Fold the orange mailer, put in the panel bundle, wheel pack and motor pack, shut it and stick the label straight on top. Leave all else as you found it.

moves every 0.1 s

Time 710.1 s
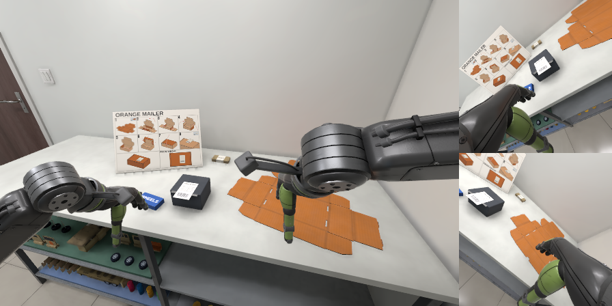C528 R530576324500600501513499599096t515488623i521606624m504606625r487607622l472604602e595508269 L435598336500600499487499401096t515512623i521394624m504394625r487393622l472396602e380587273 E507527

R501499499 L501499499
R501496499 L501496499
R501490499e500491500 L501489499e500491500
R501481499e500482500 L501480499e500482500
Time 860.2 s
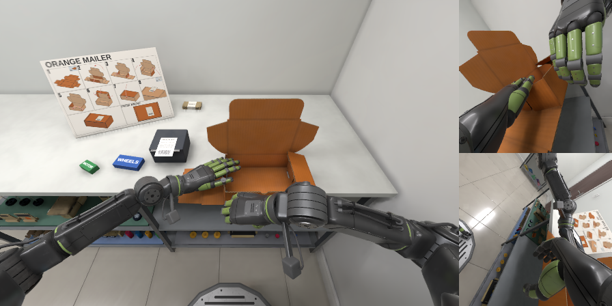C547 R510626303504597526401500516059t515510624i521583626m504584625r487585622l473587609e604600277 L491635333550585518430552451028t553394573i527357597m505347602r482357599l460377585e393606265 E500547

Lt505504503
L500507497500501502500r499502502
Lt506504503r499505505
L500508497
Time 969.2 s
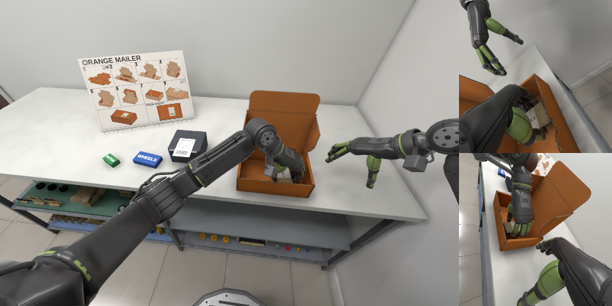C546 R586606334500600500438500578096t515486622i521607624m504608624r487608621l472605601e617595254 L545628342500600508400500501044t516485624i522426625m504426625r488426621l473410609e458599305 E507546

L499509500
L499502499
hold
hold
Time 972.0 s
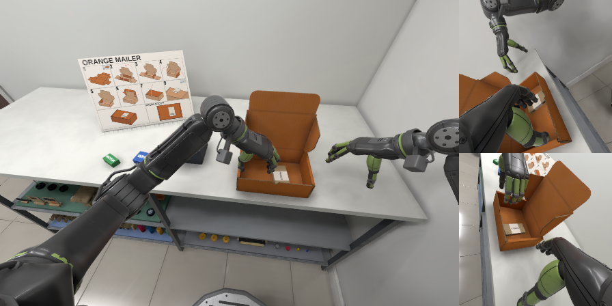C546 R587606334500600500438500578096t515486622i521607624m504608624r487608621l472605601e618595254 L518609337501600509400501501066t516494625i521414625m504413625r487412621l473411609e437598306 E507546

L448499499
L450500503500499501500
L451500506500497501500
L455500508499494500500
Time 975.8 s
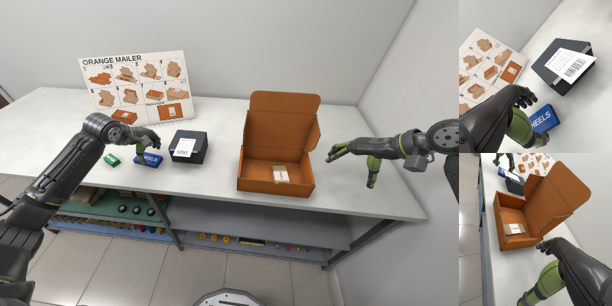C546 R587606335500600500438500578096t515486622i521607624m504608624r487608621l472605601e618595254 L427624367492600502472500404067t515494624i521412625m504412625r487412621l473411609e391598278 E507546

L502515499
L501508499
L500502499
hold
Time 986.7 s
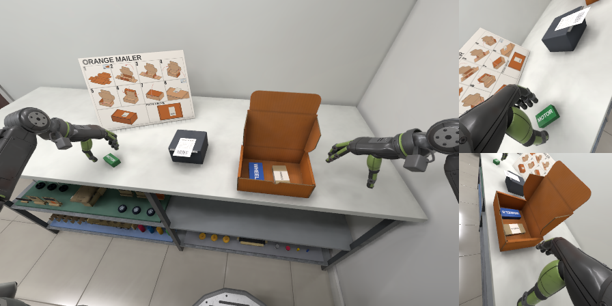C546 R587606335500600500438500578096t515486622i521607624m504608624r487608621l472605601e618595254 L387620366493600505443500418061t514491625i522415626m504416625r487415622l473413609e382587273 E507546

hold
L506506500t501498499i499503499m500504500r500504500l500504500
L510513501
L508517500t500497500i500504500
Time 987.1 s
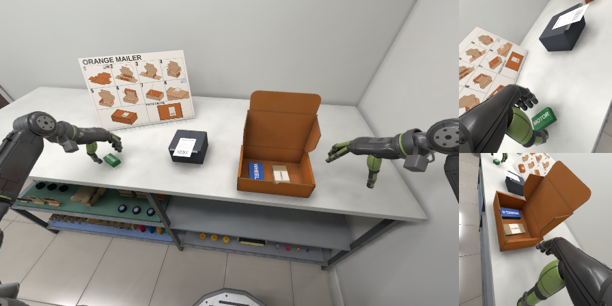C546 R587606335500600500438500578096t515486622i521607624m504608624r487608621l472605601e618595254 L389624367493600505443500418056t515489624i521418625m504419625r487418622l473417609e382588273 E507546

L503516500t500497500i500502500
L501509499t500495500i500503500m500502500r500501500
L500502499t500498500i500501500m500501500
L500498499m501500500
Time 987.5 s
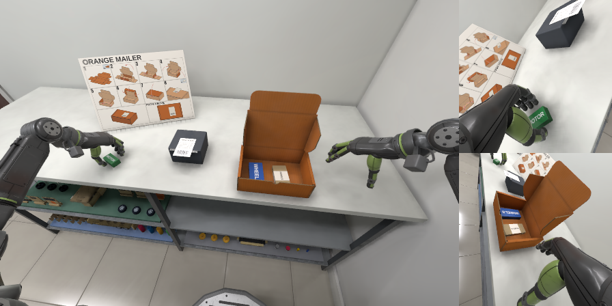C546 R587606335500600500438500578096t515486622i521607624m504608624r487608621l472605601e618595254 L389629367493600505443500418050t515486624i521420625m504421625r487419622l473417609e383590273 E507546

Lt500501500m500499500
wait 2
L500503499t500495500i500505500m500505500r500505500l500504500
L500508499
L501507499t500495500i500505500m500505500r500505500l500504500
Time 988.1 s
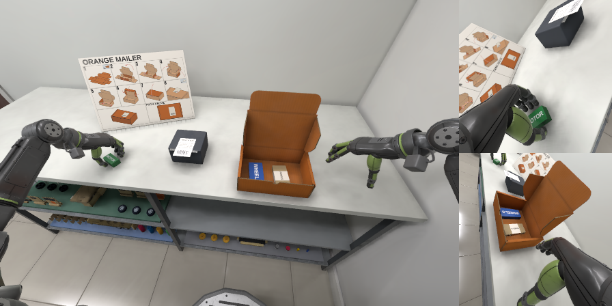C546 R587606335500600500438500578096t515486622i521607624m504608624r487608621l472605601e618595254 L389630367493600505443500418046t515484624i521423625m504423625r487422622l473420609e384591273 E507546

L501504499t500496500i500505500m500505500r500505500l500504500
L500501499t500496500i500505500m500505500r500505500l500504500
Lt500496500i500505500m500505500r500505500l500504500
Lt500496500i500505500m500505500r500505500l500504500
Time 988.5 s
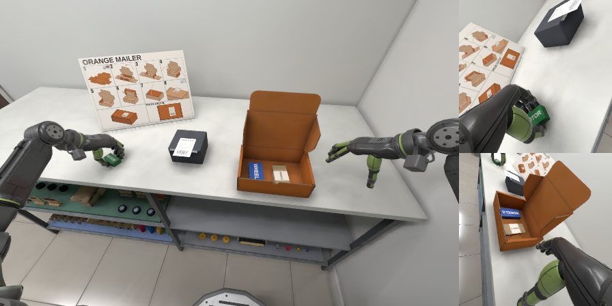C546 R587606335500600500438500578096t515486622i521607624m504608624r487608621l472605601e618595254 L389631367493600505443500418034t515478624i521429625m504430625r487429622l472425609e384591273 E507546

Lt500496500i500505500m500505500r500505500l500504500
Lt500496500i500506500m500505500r500505500l500505500
L500498498t499500500i500506500m500500499r500505500l500505500
L500484498t500498499i500502499m500501499r500505500l500508500
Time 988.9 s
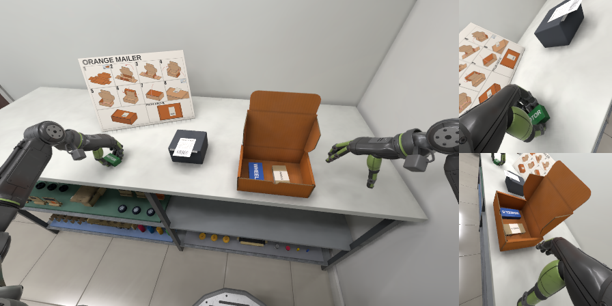C546 R587606335500600500438500578096t515486622i521607624m504608624r487608621l472605601e618595254 L389631367493600505443500418029t515477625i521433626m504434626r487435622l472431609e384591273 E507546

L502468498t500492498i500502499m500502499
L514463496500503500500t501488498i500502499m500503500r500501500
L529469491500508500500i500503499r500502499
L541476488500511500500t500491498i500504499
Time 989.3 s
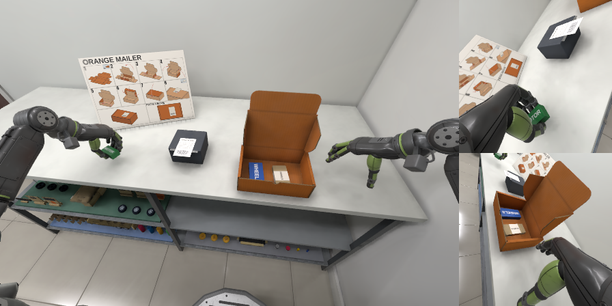C546 R587606335500600500438500578096t515486622i521607624m504608624r487608621l472605601e618595254 L394619366493600505441500420028t516476624i521432625m504434625r487436622l472437609e382587273 E507546

L547481486500513500500t499492498i500505499
L550483486500514500500
L551483486500514500500
L550485485500513499500
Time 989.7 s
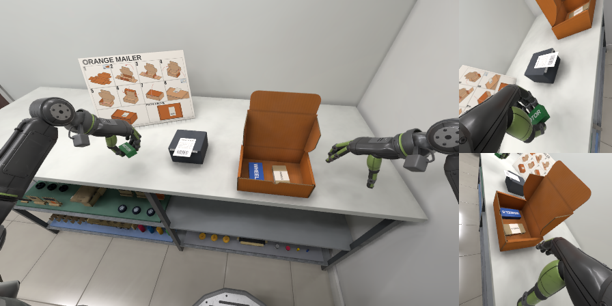C546 R587606335500600500438500578096t515486622i521607624m504608624r487608621l472605601e618595254 L417611359494600506424499435028t516476624i521433625m504434625r487437622l472437609e383588275 E507546

L550487485500514499500
L550493485500514499500
L551496485500514500500
L552498485500514500500
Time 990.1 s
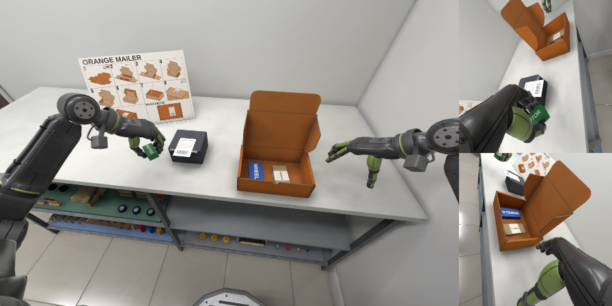C546 R587606335500600500438500578096t515486622i521607624m504608624r487608621l472605601e618595254 L436608354495600507413500450028t516476624i521433625m504434625r487437622l472437609e388591281 E507546

L552499485500514499500
L552500485500514499500
L551500485500514500500t498491498i500504499
L551500485500514500500
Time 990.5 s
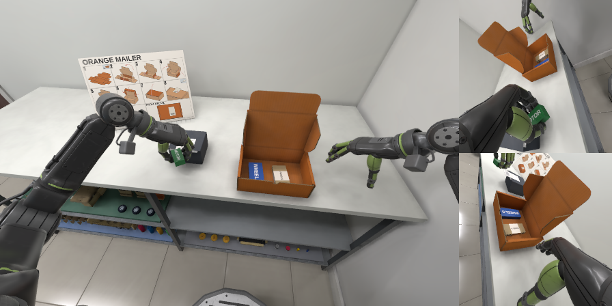C546 R587606335500600500438500578096t515486622i521607624m504608624r487608621l472605601e618595254 L462608347497600508404499472027t516476624i521433625m504434625r487437622l472437609e398595289 E507546

L551499485500514499500
L551499485500514499500
L552499485501514500500
L552500486501512500500
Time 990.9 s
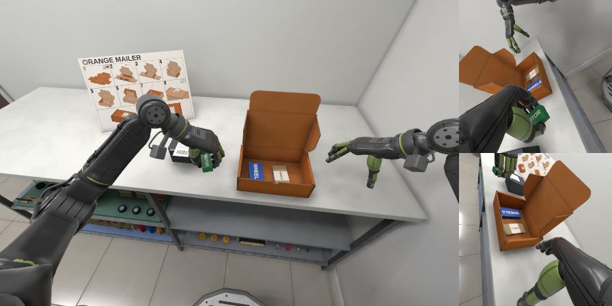C546 R587606334500600500438500578096t515486622i521607624m504608624r487608621l472605601e618595254 L485608341499600509400500494027t516476624i521433625m504434625r487436622l472437609e412597298 E507546

L552499488500508499500
L551499490500504499500
L551499492e542502512
L552499496
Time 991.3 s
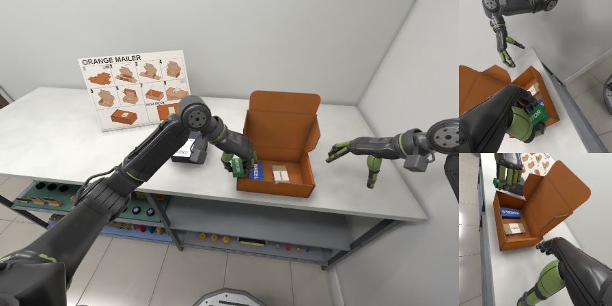C546 R587606334500600500438500578096t515486622i521607624m504608624r487608621l472605601e618595254 L508609337500600509400500502027t516476624i521433625m504434625r487436622l472437609e429598304 E507546

L552499500
L552500503m500503498r501502499
L551501505
L545506506
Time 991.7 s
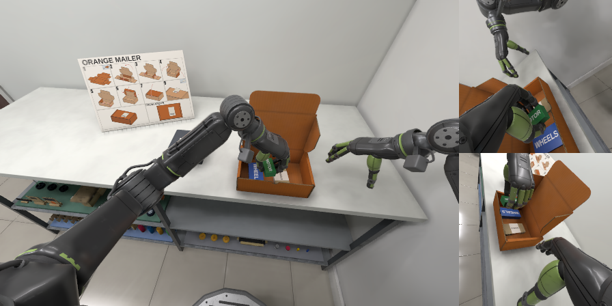C546 R587606334500600500438500578096t515486622i521607624m504608624r487608621l472605601e618595254 L532609338500600508400500501027t516476624i521433625m504434625r488436622l472437609e448595309 E507546

L537513507
L521527507
L506537507
L498534504
